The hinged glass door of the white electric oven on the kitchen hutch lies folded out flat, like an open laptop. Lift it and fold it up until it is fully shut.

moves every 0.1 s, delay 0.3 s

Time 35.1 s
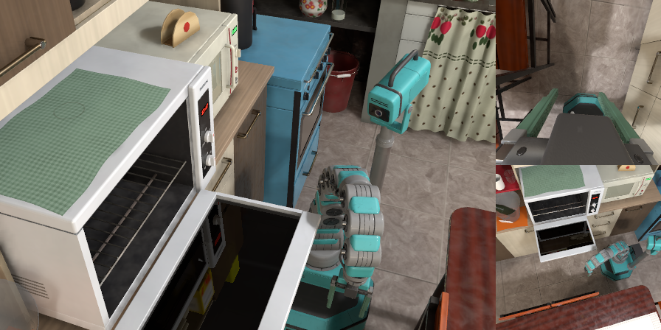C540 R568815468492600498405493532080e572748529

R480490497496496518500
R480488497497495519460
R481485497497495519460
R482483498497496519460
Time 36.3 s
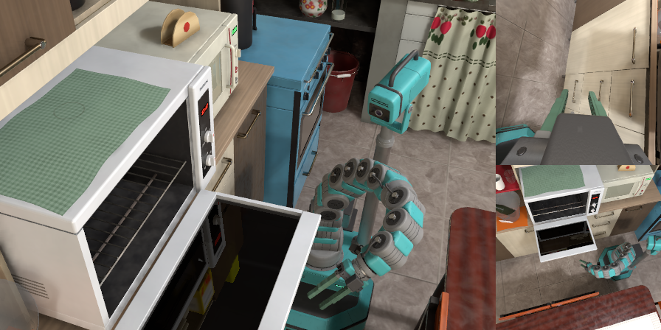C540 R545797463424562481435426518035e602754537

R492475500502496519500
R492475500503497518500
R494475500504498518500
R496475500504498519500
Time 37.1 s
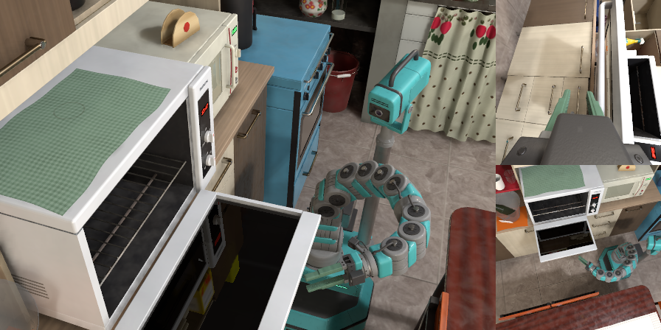C540 R538776463404514477485401505031e616767539

R500488501503500509500
hold
hold
hold
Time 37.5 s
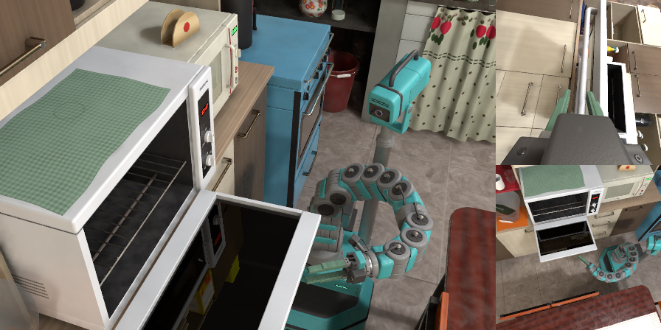C540 R538768463403494475506400497031e620774539

hold
hold
hold
R499498502
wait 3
R489498498
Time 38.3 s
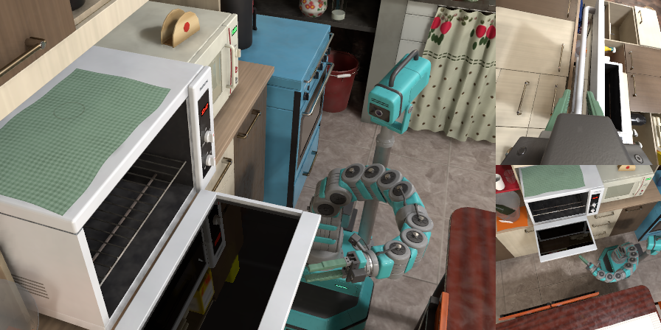C540 R538767463403493476508400497031e620775539

R477496495
R472496493500499500500
R475497494500499500484
R481497497
R488498498
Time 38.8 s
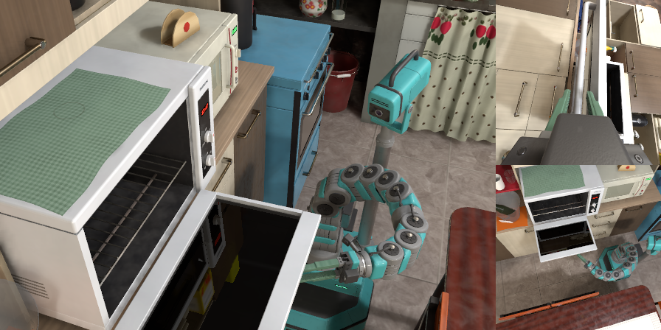C540 R532766461403493476508400497031e617774537

R494498499
hold
hold
hold
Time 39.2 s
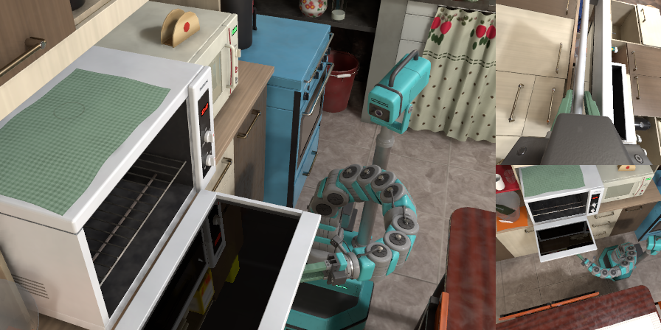C540 R525765459403493475508400497018e613773534

R498500501500500500497
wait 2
R499490501
R499478501500500501500
R498465501501500503500
R496456502502499504500
R492451503502499505500
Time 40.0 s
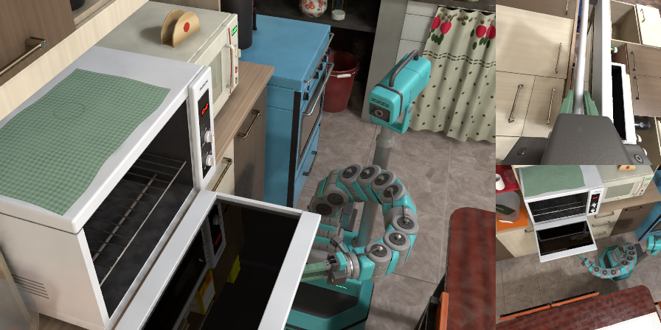C540 R525764459403493475508400497018e612772534

R489448504501500505500
R486447505501500505500
R483448507502500506500
R480449508502500506508
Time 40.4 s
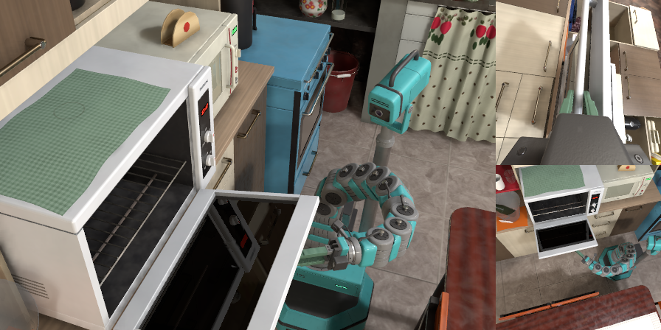C540 R524747460404489475513401495018e608765535

R477451509501500505507
R474453510501500505500
R471454511501500505500
R468458512501500505500
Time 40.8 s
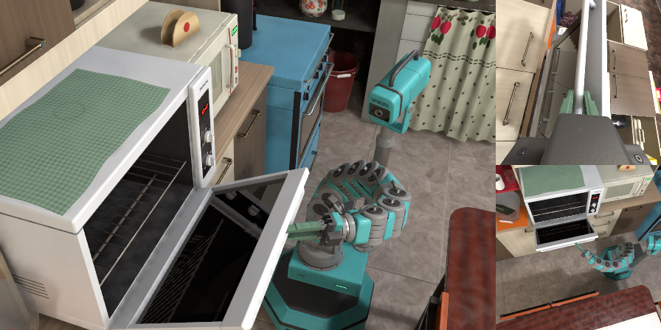C540 R518726462405484475519402493018e599757535

R466460513501500505500
R464464514502500506500
R461466515501501505500
R458469516501501505500
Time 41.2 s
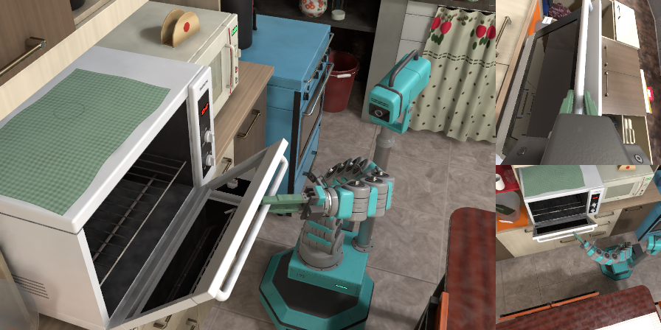C540 R505706466406478474525403491018e587749536

R455471517501500505500
R454476518501501504500
R453479518501501504500
R455484517501501504500
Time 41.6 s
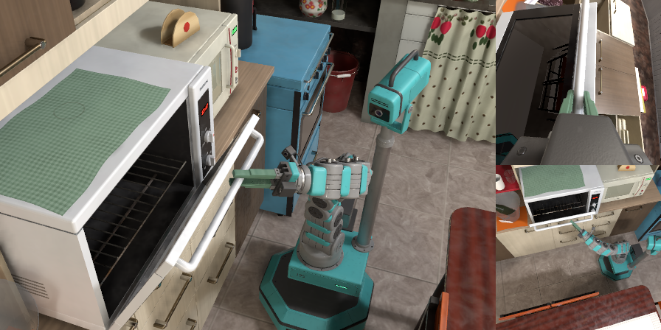C540 R489691472408472473532406489018e573745537

R459489516501501503500
R464492514501500503500
R470495512500500502500
R477498510500500502500
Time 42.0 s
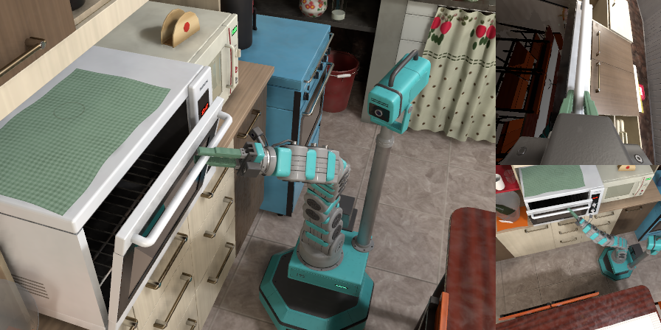C540 R470681478410467473537408487018e557742539

R484499507
R488500506
R492501504500500500500
R493501504
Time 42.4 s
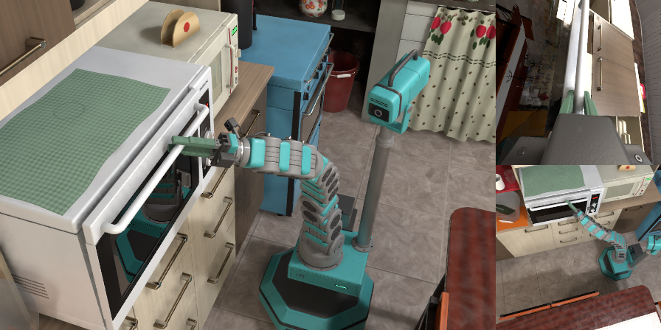C540 R457678483411464472541410486018e547742540

hold
hold
R497501503499501499512
R499500502
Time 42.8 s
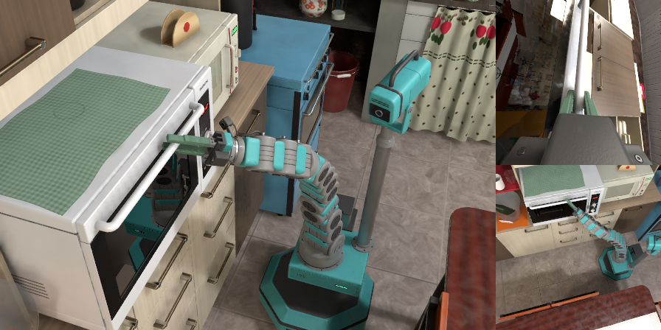C540 R455678484412463472542411485018e545743541

R500500501
R499500501500500500500
hold
hold
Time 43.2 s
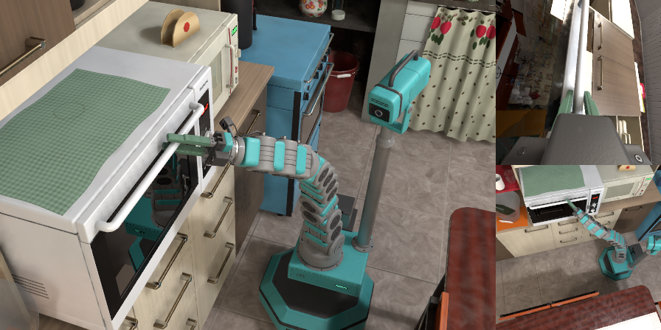C540 R455677484411463472542411485025e545743541

hold
hold
R508507499500500499540
R519513497500500499540
R532515495500500499540
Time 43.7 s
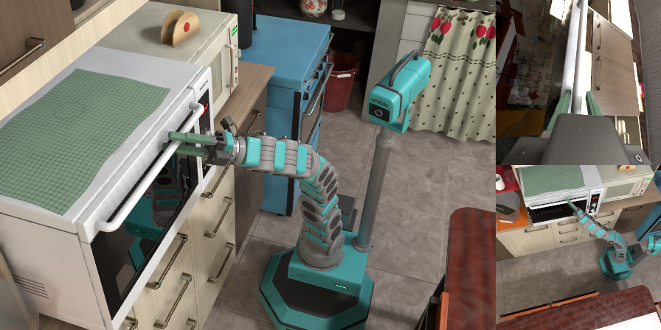C540 R455677484412462472543411485029e545743541

R539517494500500499540
R541520493500500499540
R538519494500500499540e537504504
R530515495500500498534
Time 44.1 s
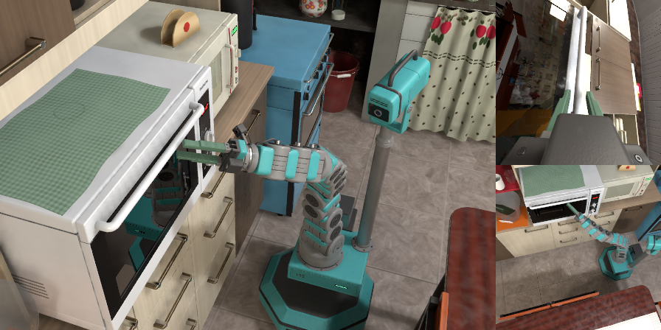C540 R465683482412462472543411485032e555742543

R521511497
R511505500
R503501501
hold
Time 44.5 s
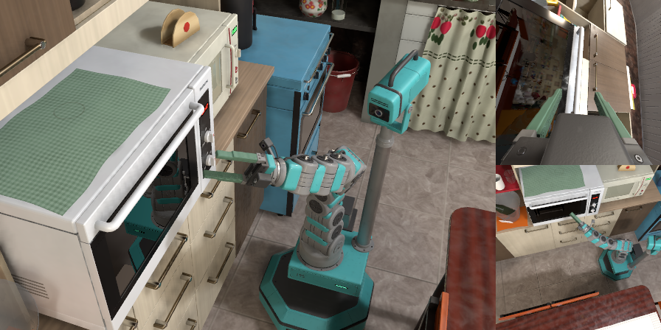C540 R480690479412462472543411486068e571744544

hold
hold
hold
hold
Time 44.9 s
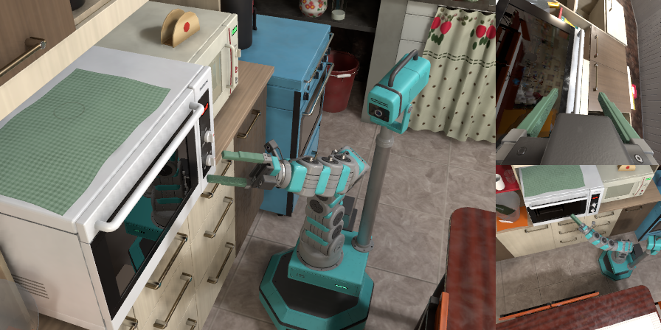C540 R482691479411463472542410486080e573745544

hold
hold
hold
hold
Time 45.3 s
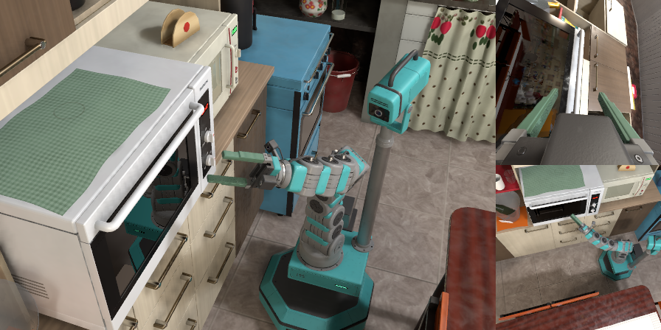C540 R482691479411463472542410485080e573745544

hold
hold
hold
hold
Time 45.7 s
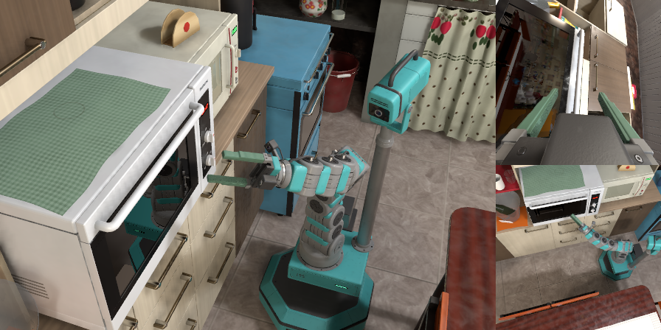C540 R482691479411463472542410485080e573745544

done
